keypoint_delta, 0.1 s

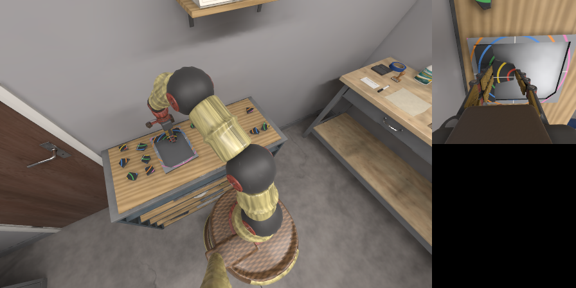R -269 804 533, 0 100 0, 53 0 -85, 56. Base. Camera 870, 0 86 51, 100 0 0

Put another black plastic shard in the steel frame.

R500505501502500494496500504 B500500500
